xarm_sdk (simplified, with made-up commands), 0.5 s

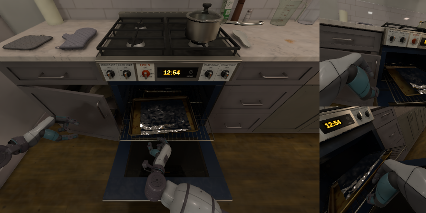R 587 28 523, 75 46 -47, 53 -85 0, 23, tips 21 28 153, 22 88 155, 9 55 93. L 576 417 685, 30 -61 -73, -95 -19 -23, 23, tips 21 -28 153, 22 -88 155, 9 -54 93. Base. Head 0 49. Camera 259 0 1215, 66 0 -75, 0 -100 0
right.set_servo_cartesian([587.3, 28.4, 522.7, 179.7, -62.3, 32.0])
right.set_gripper_position(167)
right.move_thumb(21.3, 27.7, 153.2)
right.move_index(22.3, 88.4, 154.6)
right.move_middle(8.6, 54.6, 92.9)
left.set_servo_cartesian([576.2, 417.1, 685.2, -162.5, -39.8, -90.2])
left.set_gripper_position(165)
left.move_thumb(21.3, -27.7, 153.4)
left.move_index(22.3, -88.4, 154.9)
left.move_middle(8.9, -54.0, 92.7)
base.move(0.0, 0.0, 0.0)
head.move(0.0, 48.7)

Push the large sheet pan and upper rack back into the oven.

right.set_servo_cartesian([611.1, 32.1, 521.3, 180.3, -65.3, 16.8])
right.set_gripper_position(163)
right.move_thumb(21.5, 27.6, 153.2)
right.move_index(22.3, 88.2, 154.5)
right.move_middle(8.5, 54.7, 93.1)
left.set_servo_cartesian([576.2, 417.2, 685.1, -162.5, -39.9, -90.2])
left.set_gripper_position(163)
left.move_thumb(21.8, -27.5, 153.5)
left.move_index(22.2, -88.2, 154.9)
left.move_middle(8.9, -54.0, 92.8)
base.move(0.1, 0.0, 0.0)
